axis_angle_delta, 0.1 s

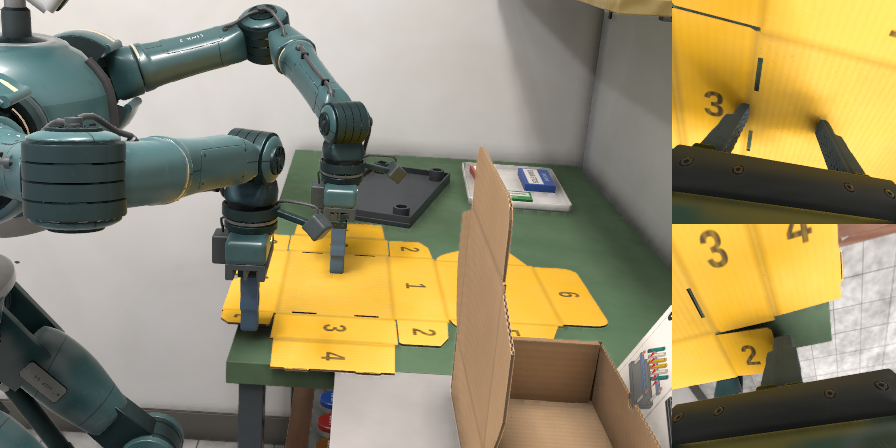R 371 -192 828, 1 0 -100, 0 -100 0, 0. L 473 92 815, 0 0 -100, 0 -100 0, 80. Base. Camera 486 -1195 1293, -1 95 -32, 100 3 5

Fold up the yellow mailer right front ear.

right position: 0.0 1.1 2.0; rotation: 0.98 0.10 0.19 0.5
left position: 0.0 0.0 -1.1; rotation: -0.13 0.97 -0.18 0.2
